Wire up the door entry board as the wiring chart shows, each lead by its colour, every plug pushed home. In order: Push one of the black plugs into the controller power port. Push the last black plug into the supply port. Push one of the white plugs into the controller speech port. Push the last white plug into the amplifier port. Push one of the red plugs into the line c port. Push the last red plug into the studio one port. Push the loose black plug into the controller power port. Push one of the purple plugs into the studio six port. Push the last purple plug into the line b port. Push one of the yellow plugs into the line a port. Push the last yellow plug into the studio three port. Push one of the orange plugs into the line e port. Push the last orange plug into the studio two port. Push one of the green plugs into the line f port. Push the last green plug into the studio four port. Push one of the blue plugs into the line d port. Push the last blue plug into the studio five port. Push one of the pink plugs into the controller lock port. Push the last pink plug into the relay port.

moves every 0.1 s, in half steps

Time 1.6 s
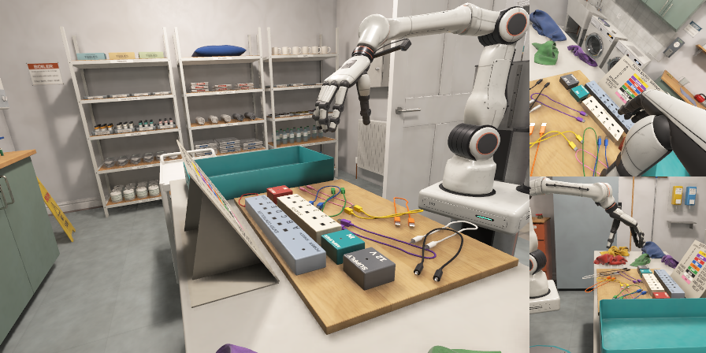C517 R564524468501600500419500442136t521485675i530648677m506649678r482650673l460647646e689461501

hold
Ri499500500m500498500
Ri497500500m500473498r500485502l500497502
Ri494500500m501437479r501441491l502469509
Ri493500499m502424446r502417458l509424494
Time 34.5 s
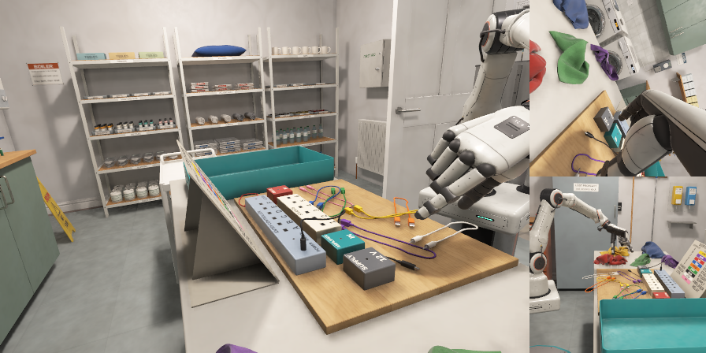C517 R586554378470587540412491453084t521496678i521640679m509562605r486557594l470555585e666469465

hold
Ri500503499
hold
R499498504498498501500t500508502i500490502
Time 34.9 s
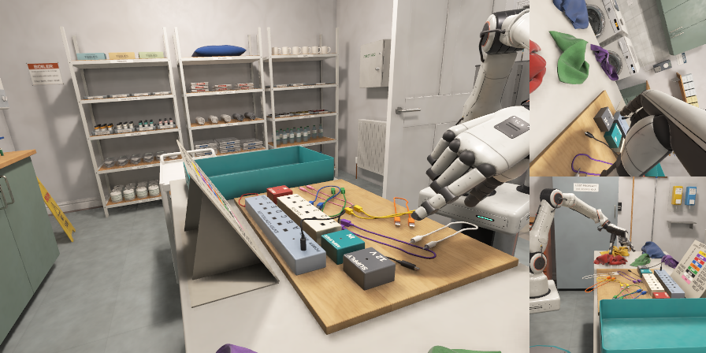C517 R586554378470587540412491453100t521484675i522649676m509562605r486557594l470555585e666469465

R494496505494494505500t500514502i500488502
R488496505489488507500t500515501i500489501
R486494506484482512500t500510500i500490500
R485496508481476513500t500509499i500489500
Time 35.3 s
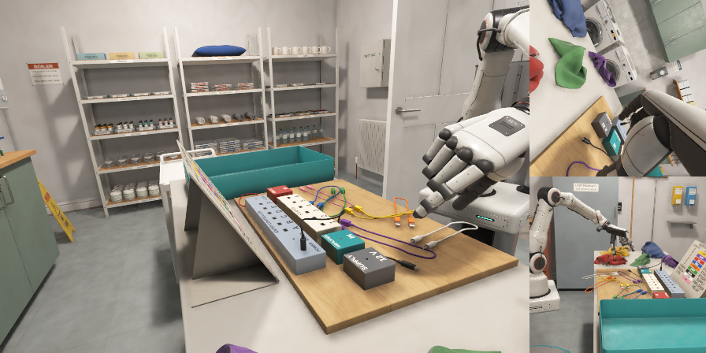C517 R583554378462587531417483446075t522501677i522633678m509562605r486557594l470555585e667467471

R485498508479472513500t500510500i500489500
R487502509478470510500t500511500i500489500
R491506510479468506500t500511500i500489500
R493508510482468503500t500509500i500489495
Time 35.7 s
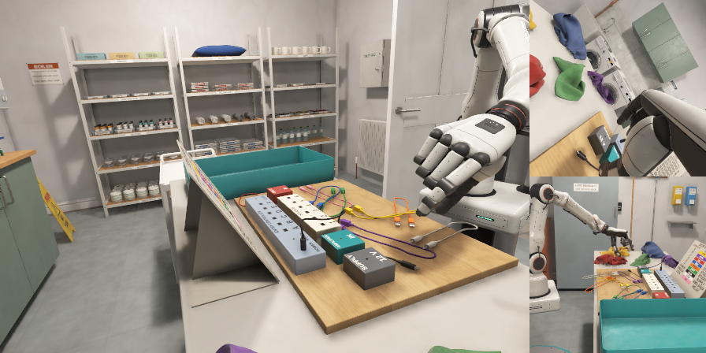C517 R580554378452587511430470435057t522512677i522619678m509562605r486557594l470555585e670463482

R493510508485468500500t500508496i500488487
R496514507490470497500t500509490i502488480
R496516507493474496500t501510482i502490484
R495516509496476493500t500506487i501490492
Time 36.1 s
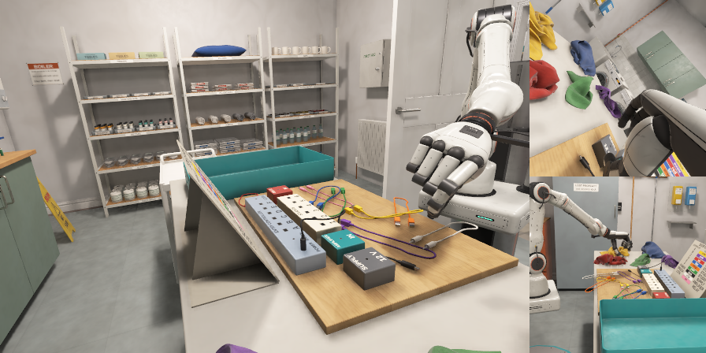C517 R579558378452587492449464422032t523528666i524600658m509562605r486557594l470555585e671462488

R495518509499476489500t500503491i501490499
R497518510504480489500t501507494i501489500
R497516510505486489500t502511496i501495500
R498508506504490493500t502510498i501496500
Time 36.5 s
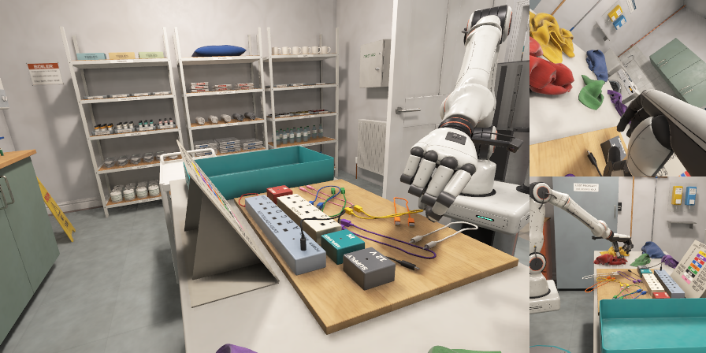C517 R578562379461591487458470414018t523536655i525588657m509562605r486557594l470555585e669462489

R499506502502490494500t501506499
R499508504504492493500t500508500i500498500
R498514508509490490500t500499499i500497499
R497522510514490488500t500498500i500499500
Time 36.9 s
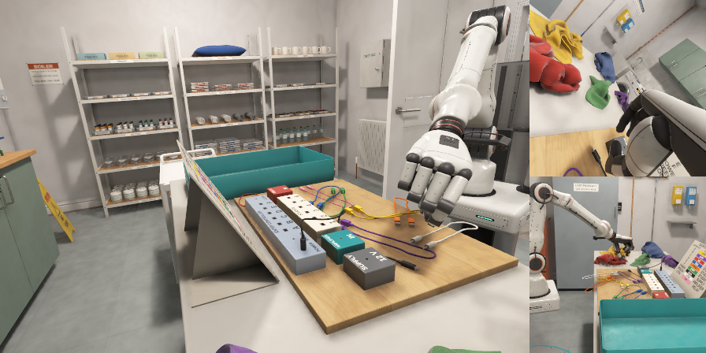C517 R578565380465593487463474411008t524545655i525587657m509562605r486557594l470555585e667462487

R493534515519492487500t500502500
R491542514520494489500t500503499i500498499
R493544510513496491500t500502500i499500500
R496542507507498496500t500502500i500501500
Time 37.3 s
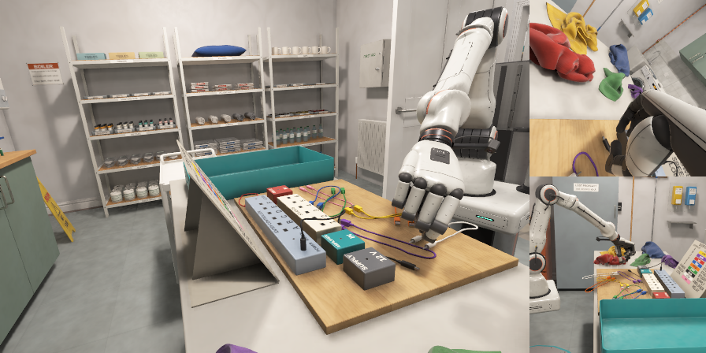C517 R577574383475597499467490406007t524545654i525585656m509562605r486557594l470555585e662464482

R496534505
R499524504
R499514504500500500500t500501500
hold
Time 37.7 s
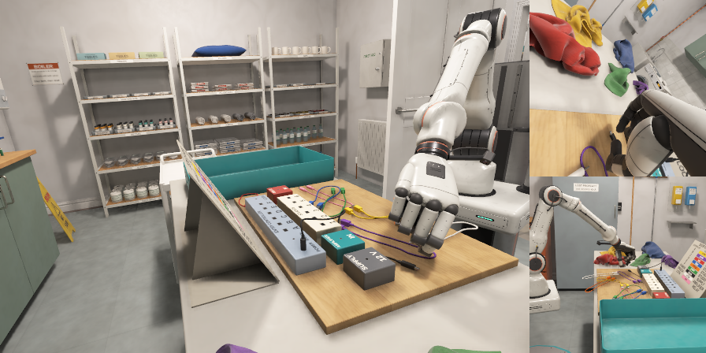C517 R577580383475597500467492406006t524547654i525586657m509562605r486557594l470555585e659465480

hold
hold
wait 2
R502498501
hold
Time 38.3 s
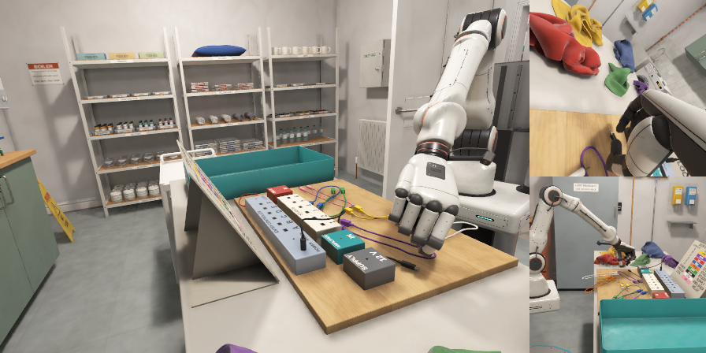C517 R577580383475597500467492406006t525547654i525586657m509562605r486557594l470555585e659465480

hold
R494504498500498500500t500499500i500501500
R489510495t500498500i499502500
R481516492500498500500
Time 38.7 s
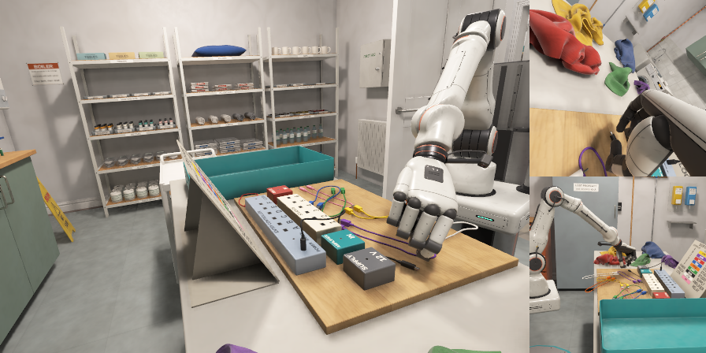C517 R575582382475597500468492406008t524546655i525588657m509562605r486557594l470555585e658466478

R480520490500496500500
R482522490
R487520494
R494518498
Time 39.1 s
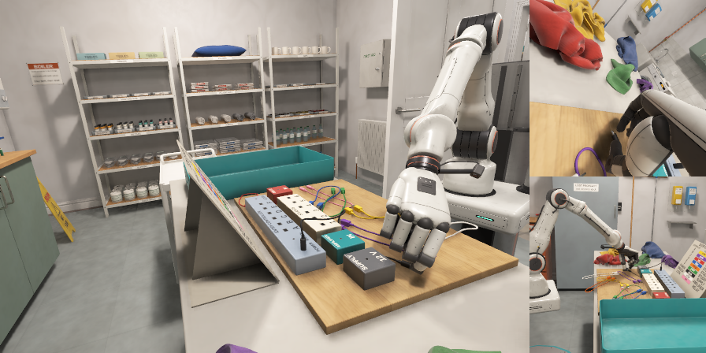C517 R571587380476597500469493405009t524545655i525588657m509562605r486557594l470555585e653469474

R498516501
R499514502
R501508502
hold
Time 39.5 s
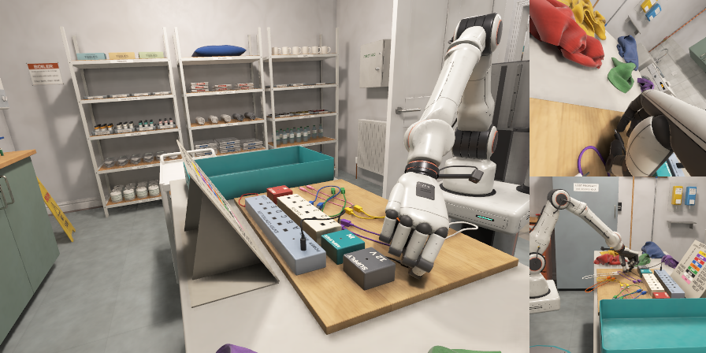C517 R571589380475597500469492405008t524546653i525588657m509562605r486557594l470555585e652469473

hold
Rt500505501i500495500
hold
R500506500
Ri501495500
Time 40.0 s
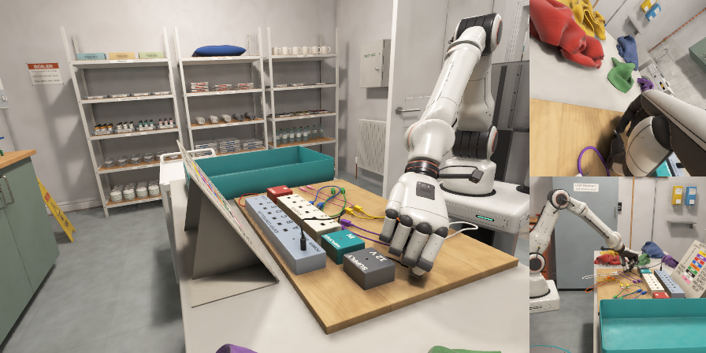C517 R571589380475597500469492405003t524549654i525585657m509562605r486557594l470555585e652469473

Ri501495500
Rt501502501i501495500
Rt500503501i500494500
Rt500504500
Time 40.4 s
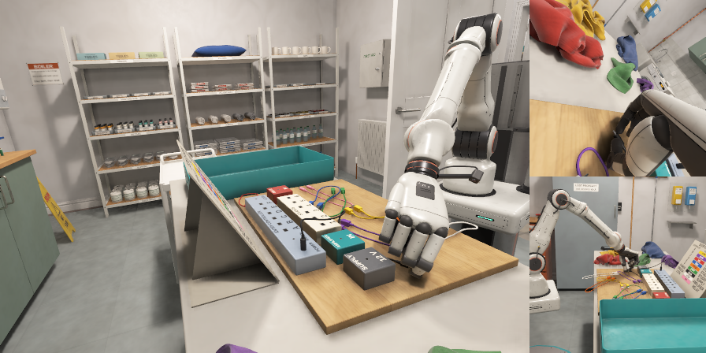C517 R571589380475597499469492405001t524550655i526583657m509562605r486557594l470555585e652470473

Rt501500500i501494500
Rt502506496i502492495m500500499r500500498l500501499
R503508505t502514492i503485491m500500495r500500496l501501496
Rt503521489i504480487r500500496
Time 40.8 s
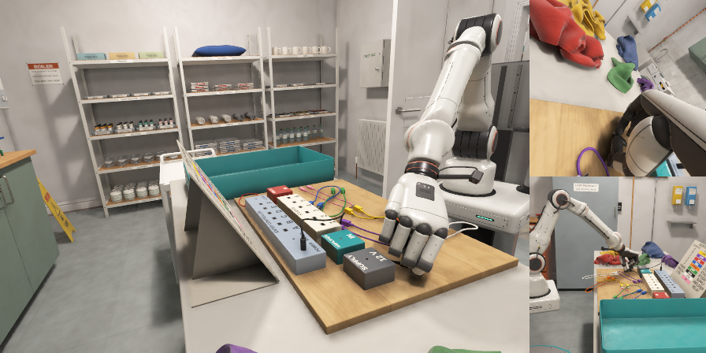C517 R571589380475597499469492405000t524552653i526579655m509562604r486557592l469556584e652470473

Ri503482490m500500495r500500496l501501496
Ri504481490m500500496r500500496l501501496
R503504503500498500500m500500496r500501496
Rm500500496r500501496l500501497
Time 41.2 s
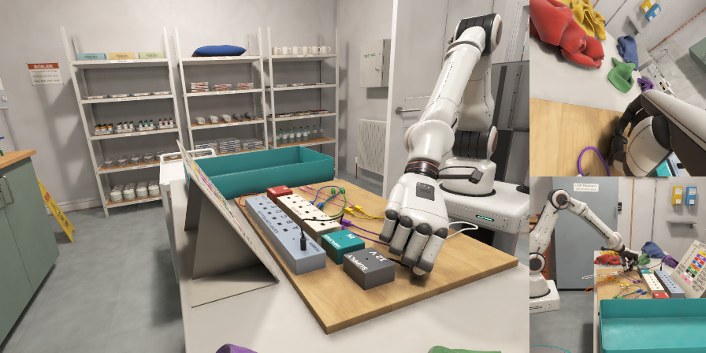C517 R571590380475597499470492405000t524554653i526579655m509562597r486557586l470557578e652470473

Rm500500496r500501496l500501497
Rm500500496r499501496l500501497
Rm500501496r499501497l500501497
R501498502
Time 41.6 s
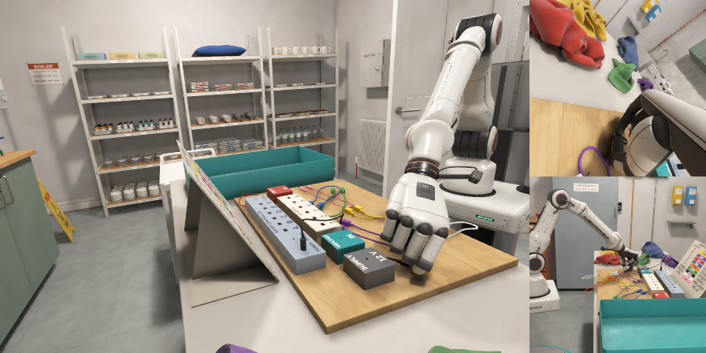C517 R571590380475597499470491405000t524554653i526579655m509562591r486558581l469559574e652470473

R501490502t504519490m500502498r500502498l500501498
R508482500500496500500
R521478500500490500500t503515492i503485491m500501498r500502498
R537484501502480501500t503511495i502489494m500501497r499502498l500501498
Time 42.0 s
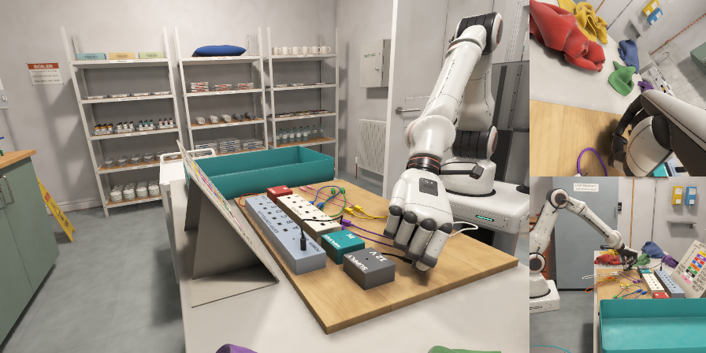C517 R573587380475597499474492404000t524554653i526579656m509564589r486560579l469560572e653469475

R552490501502472501500t503507497i502492497m500500498l500501499
R563498500501466498500t503508496i502491496
R568500498499464498500t502511494i502489494m500499501l501499501
R561504498499468498500t502514493i502487492r500500501
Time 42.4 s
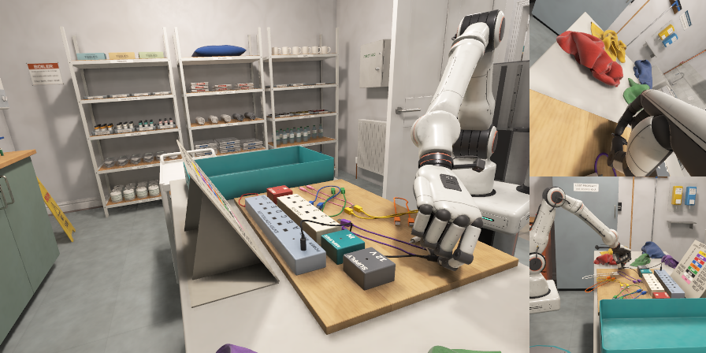C517 R584586379475597494494492400000t524553654i527579656m509565587r485562578l468561571e657467478

R546510499501476498500t503516492i503485491m500500502
R527514502501484498500t504518491i504483490
R512514502t504520489i503481488
R504508501t502510495i502490495
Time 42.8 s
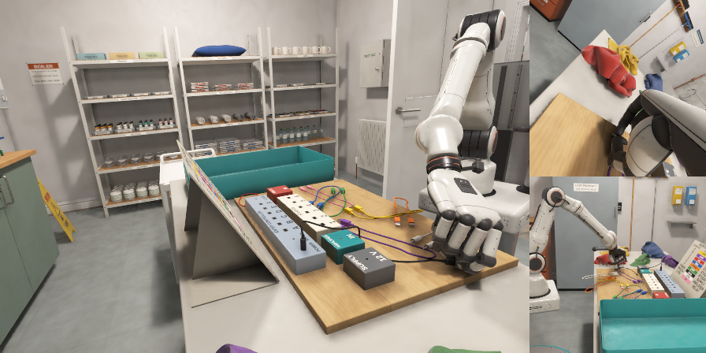C517 R593589378477597490510492401000t524553654i526579656m509564589r486561579l469560572e657467477

R501504502t500499500i501500500m500500499
Ri501501500
Rt500498500i500502500
Rt500498500i500502500
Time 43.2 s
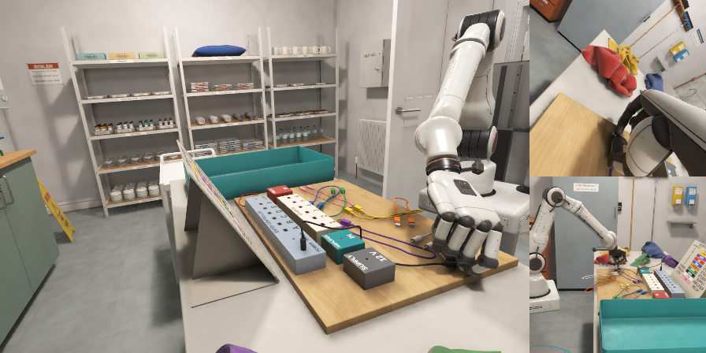C517 R593589378477597490510492401000t524551654i527581656m510564588r486561579l469560572e656467477

Rt500497500i500502500
Rt501494500i499508500m500498506r500497504l501498505
Ri498509500m500499508r501496505
Ri498508501m499499508r500498508l501497508
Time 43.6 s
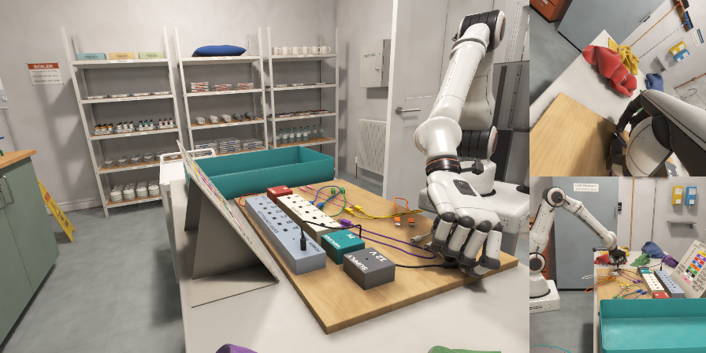C517 R593589378477597490510492401007t524547653i526588656m510563593r486558583l469558576e656467477

Rt500498501i499501500m499500509r500499505l500499505
R503492505i500498500m500500508l500500504
R507482511t500498502m500499506r500500503l501500502
R509472517t500500501m500500503r500500503l501500502
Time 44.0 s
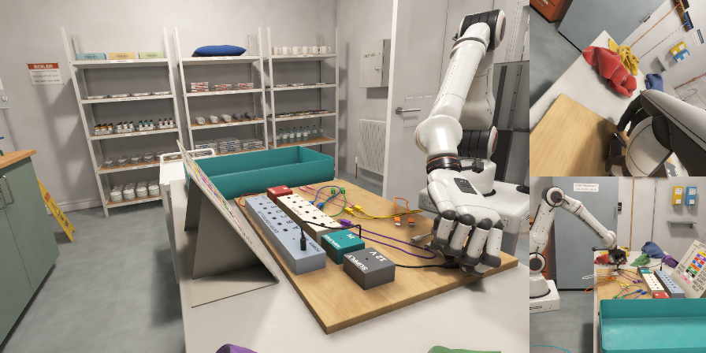C517 R594588379477597490510492401010t524544655i525589656m509562604r486557589l469557581e657466478

R514462523t500501500m500500502r500500503l501500502
R514464523r500500503l500500502
R511472518r500500503l500499502
R507484511
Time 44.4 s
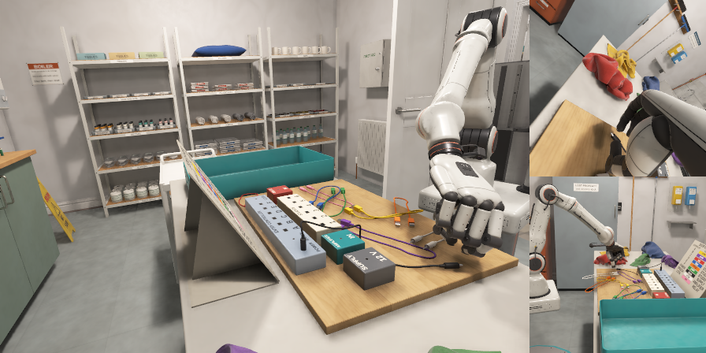C517 R596581383477597490510492401009t524545655i525588656m509562605r486557593l469556584e663464484

R503492505
Rl501500500
hold
hold
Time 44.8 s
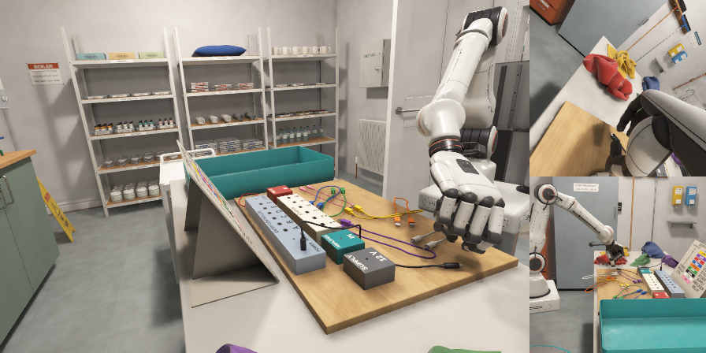C517 R597580384477597490510492401009t524545655i525588656m509562605r486557594l470556585e663464485

R494490498498500493500t500501500i500499500
R489480496496502484500t500505498i500495498m500500498r500500498l500500498
R484474497497504476500t500501500i500499500m499500500r499500500l500500499
R482470499497504470500t501505498i501495498m500500498r500500498l500500498
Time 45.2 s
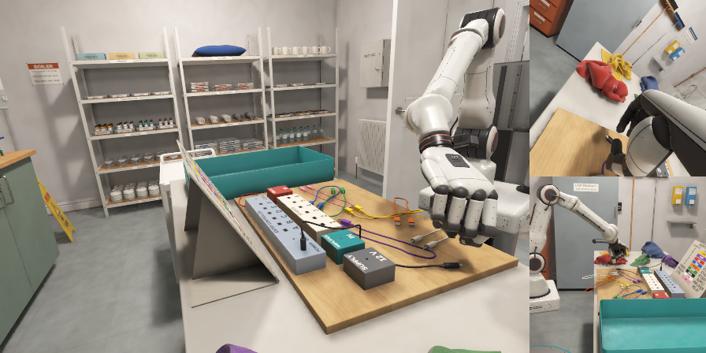C517 R595576383490599488507489401005t525548654i525586656m509562604r486557593l470556584e661464483

R475468499498506464500t500499501i500500501m500500501r500500501l500500501
R472470502500506458500t500502499i500497499m501500500r500500499l501500500
R472478504501506454500t499498501i499502501m500500502r500500502l500500501
R472486504504508453500r500500501
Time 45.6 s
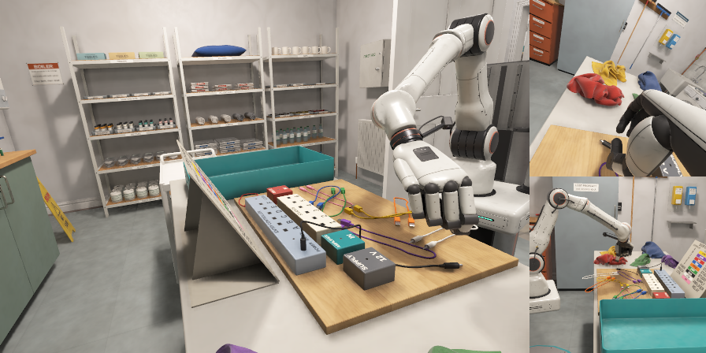C517 R591571383517598488500488401002t525549654i525584655m509562604r486557593l470556584e650468479

R474496504505508456500t500498501l500500501
R477508506506506460500
R484520504506504468500
R491530503503504476500
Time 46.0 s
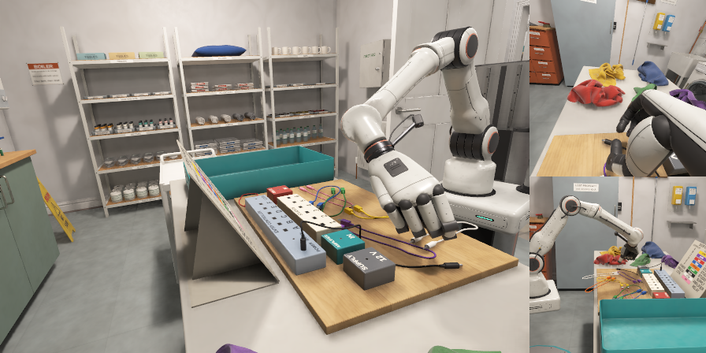C517 R588572384546588492493495400005t524547654i525586656m509562605r486557594l469556585e636477473

R497532503503504484500
R499532502502502492500
R502526501501500496500
R504518501
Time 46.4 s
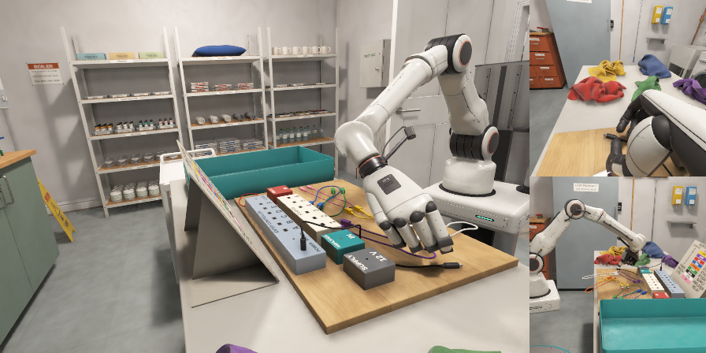C517 R588578384552585493491497400005t524547654i525586656m509562605r486557594l469556585e631481471

R504508501
hold
hold
hold
R504504495
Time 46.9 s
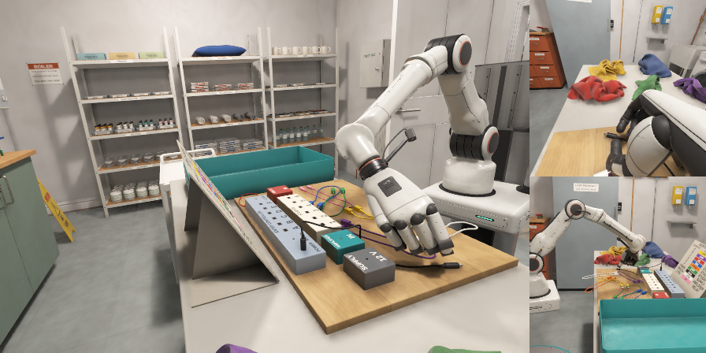C517 R588580384552585492491497400005t524547654i525586656m509562605r486557594l469556585e631481470

R507512490500502500500
R513518485499504502500
R513520483498504501500
R513522485
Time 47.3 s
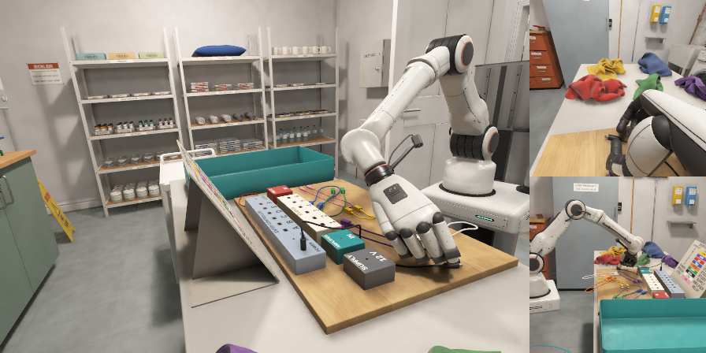C517 R590583380552585491489496401005t524547654i525586656m509562605r486557594l469556585e631482469

R509524490
R506520495
R502518501
R499514502
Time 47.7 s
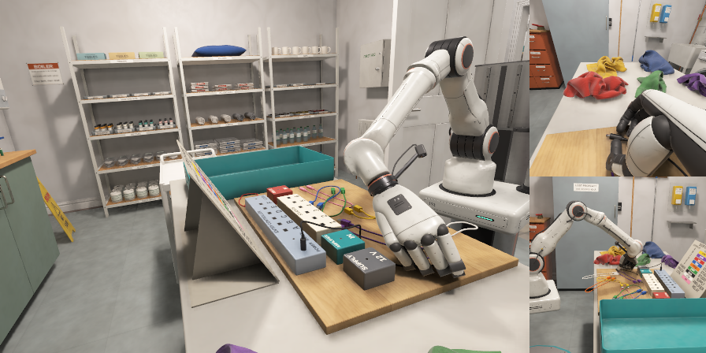C517 R591589378552585491489496401005t524547654i525586656m509562605r486557594l469556585e630484467

R499510502
hold
Rt498503501i500498500
Rt498505501i500496500
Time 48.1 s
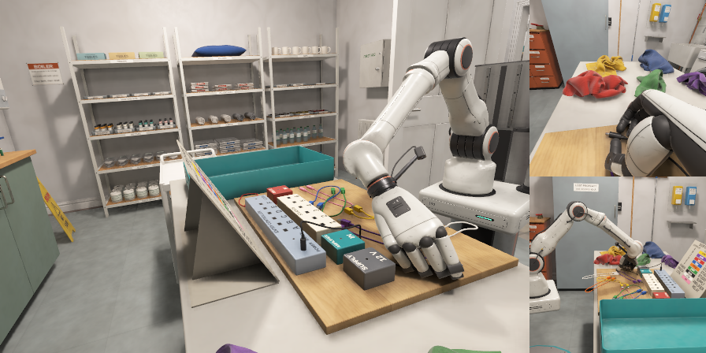C517 R591589379552585491489496401005t526548654i525586656m509562605r486557594l469556585e629484467

hold
Ri501495500
Ri501495500
Ri501495500
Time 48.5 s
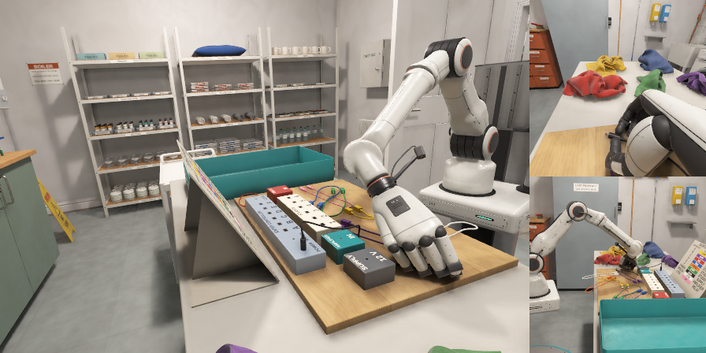C517 R591589379551585491489496401001t527549655i526580657m509562605r486557594l469556585e629484467

Rt498504500i500495500
Ri499500500
Rt499508496i501493496m500500498r500500498l501500498
Rt500516492i503486491m500500495r500500496l501500496
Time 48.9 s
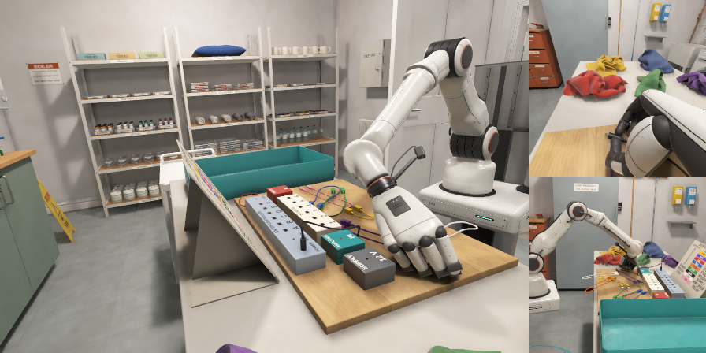C517 R591589379551585491489496401000t527550655i526578656m509562605r486557593l470556584e629484467

R504504499t501522488i505480487r500500496
R504496499t501522489i504480488m500500495r500500496l501501496
R502486499m500500496r500500496l501501496
R502472501t501522489m500500496r500501496
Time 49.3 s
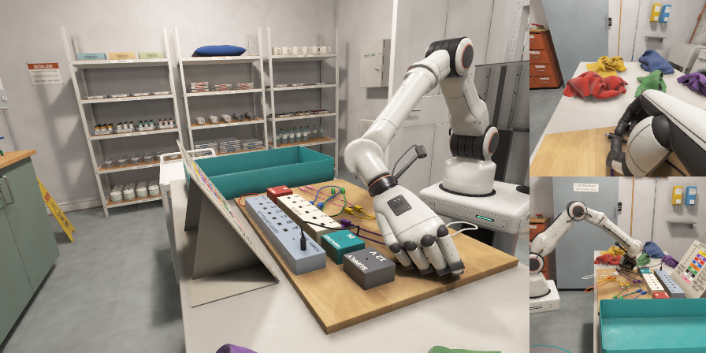C517 R591588378551585491489496401000t526551654i527577656m509562598r486557587l470557578e630483467

R501464502t501519491i503483490m500500496r500501496l500501497
R501470502t500514493i502486492m500500496r500501496l500501497
R499480502t500510495i501490495m500500496r500501496l500501497
R500488500m500500496r499501496l500501497
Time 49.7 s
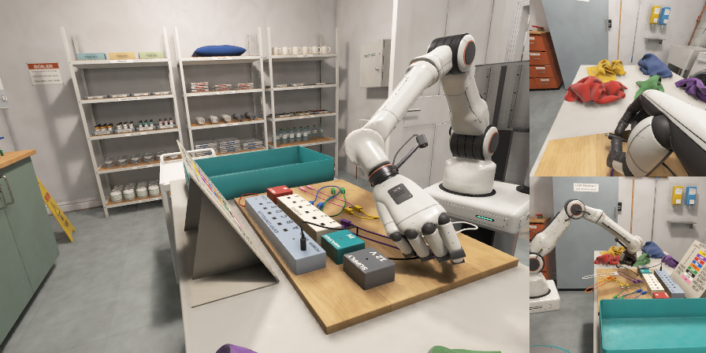C517 R591582378551585490489496401000t525551655i526577657m509562592r486558582l470558574e632481468

Rm500501496r499501497
hold
Rm500502498r500502499l500501499
R501496502
R499486502501500502500
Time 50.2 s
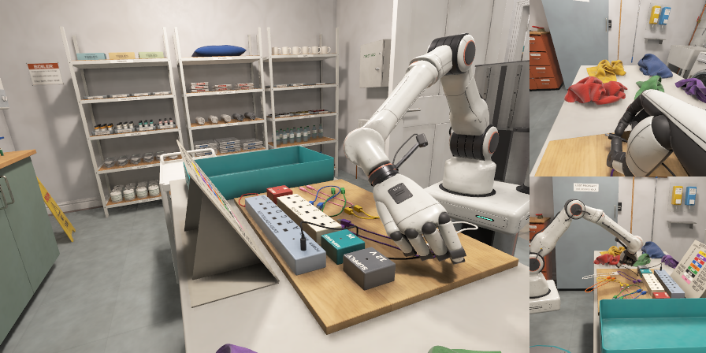C517 R591582378551585491489496401000t525551655i526577657m509564589r486560580l469559572e632481469

R496476501503500509500
R492466500505500516500t500511495i502489494r499501500
R488460498509500524500t500510495i502490494
R482456499512502535500t501511495i502489494
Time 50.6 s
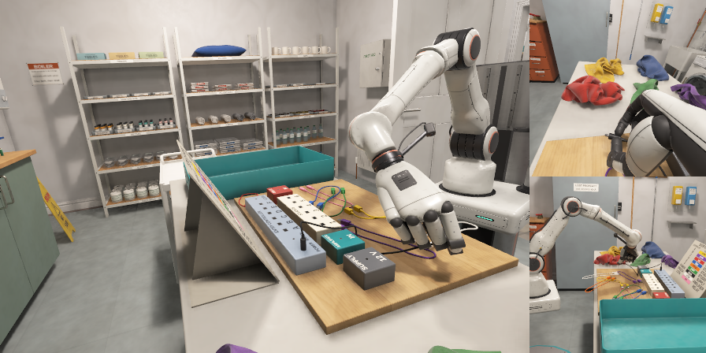C517 R589576378542591495489499401000t525551655i526577657m509564588r485561580l469560572e637477470

R476454497512502543500t502514493i503487492m500500501
R471456498512502550500t502516492i503485491
R468458496511502554500t502518490i504483489
R466460496510502555500t502520489i503481488
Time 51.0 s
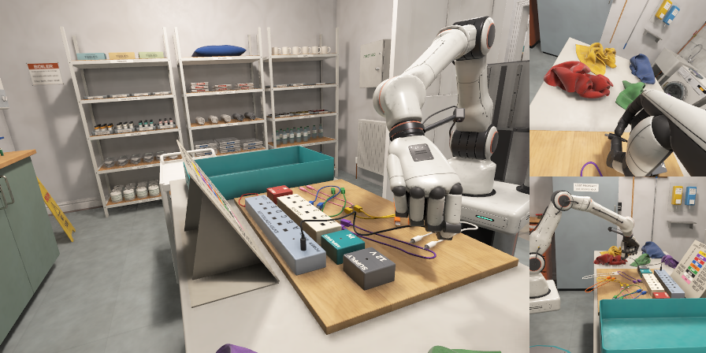C517 R580568378508600503486504401000t525552655i526577657m509564589r485561580l469560572e649470474

R461464497508502555500t503522488i505479487
R459468496506498556500t502522488
R459472498504496556500
R459478498502494555500
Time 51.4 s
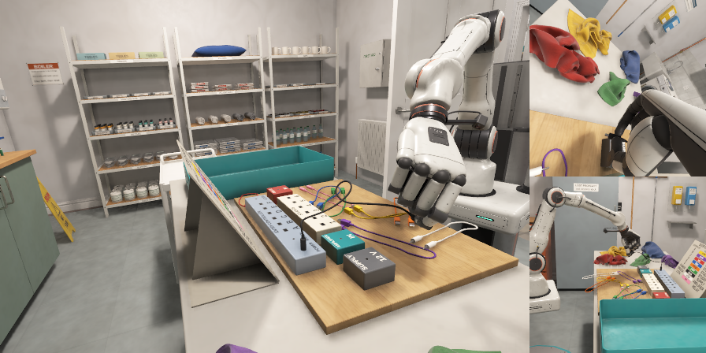C517 R569561377468594508485503401000t525552655i526577657m509564589r485561580l469560572e657467477

R459482498501490552500
R457486497497486551500
R459490498496482547500
R473496498499484531500
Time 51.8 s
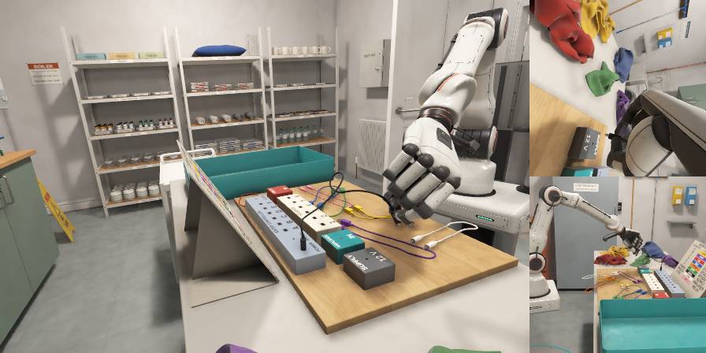C517 R558557376438579503492498400000t525552655i526577657m509564589r485561580l469560572e660465479

R487500500499490516500
R491500503499494510500t502521488i504481487m500500499r500501499
R490498505498496508500t502518490i504483489
R488496505498496508500t501514493i503486492m500501498r500501498l500501499
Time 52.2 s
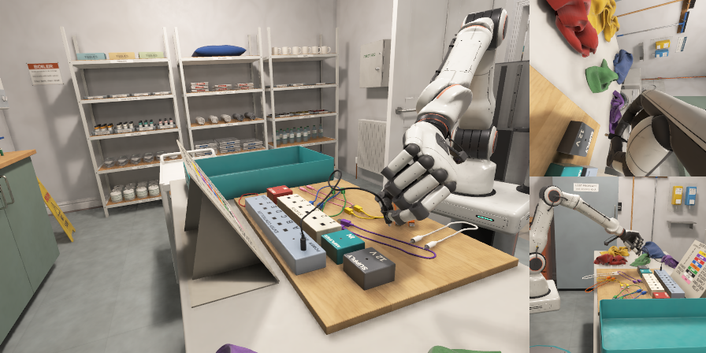C517 R554557375428570498500496400000t525552655i526577657m509564588r485561579l469560572e659466479

R491498503500494508500t500510495i502490494
R496502501500492506500r500501499
R498502499498492506500m500499501l501499501
R494500500498492506500
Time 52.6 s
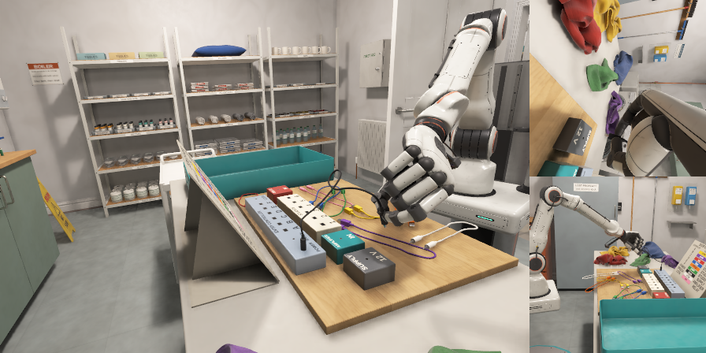C517 R553557375425566495503496400000t525551655i526577657m509565587r486562578l468561571e659466479

R491498501498492506500r500500501
R487502502499488510500
R480510502497478516500
R478522504499472518500t501512494i502488493m500500501
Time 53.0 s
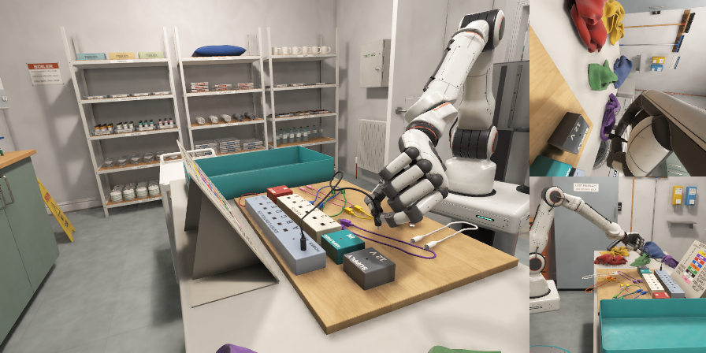C517 R549557374420558485515496401000t525551655i526577657m509564588r486562579l468560572e656466479

R484532505497474516500t502515493i503486492
R491536503497480510500t502517491i504484490
R494540505498488506500t501515492i503486491
R497536503499494502500t501512494i502489494m500500499r499500499
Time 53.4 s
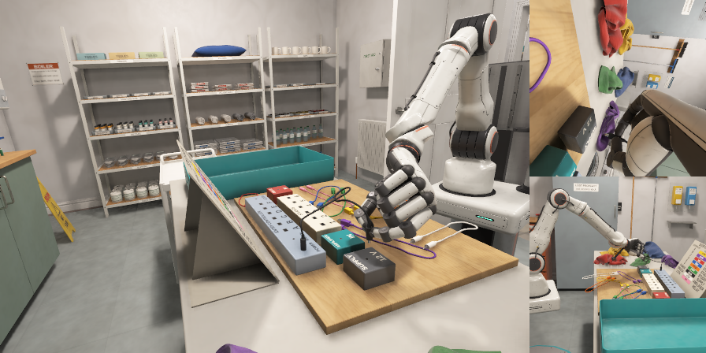C517 R546565374419551472530497405000t525551655i526577657m510564589r486562579l468560572e650469476

R499524504t501510495i502490495
R499512504
R501504502
hold
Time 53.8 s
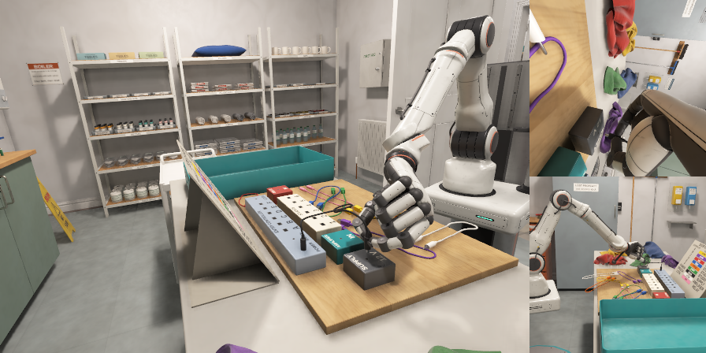C517 R546569374419551472531497405000t525551655i526577657m510564588r485561579l468560572e648470475

hold
hold
R501498502499500502500
R501502502498500506500
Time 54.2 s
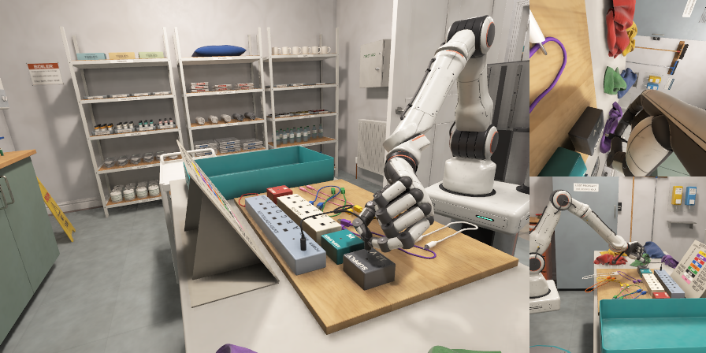C517 R546569374419551472531497405000t525551655i526577657m510564588r485561579l468560572e648470475

R503506503498500508500
R503510503495500509500
R503512505495500509500
R501510504t501511494i502489493m500500501
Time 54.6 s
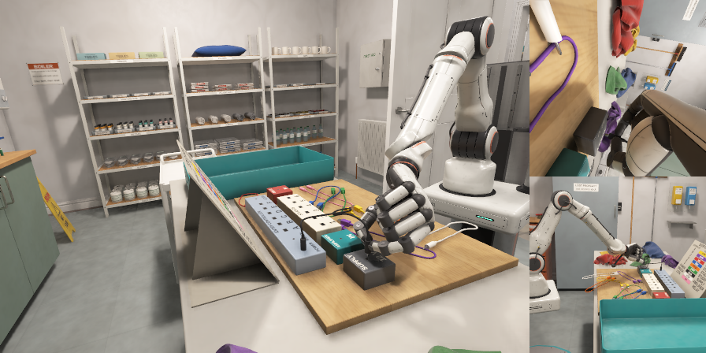C517 R546571374416546470531496405000t525551655i526577657m510564588r485561579l468560572e647471474

R501506502499500504500t501514493i503487492
R501504502t501513494i503488493
R501506502t501510495i502490495
R499506502i500490494
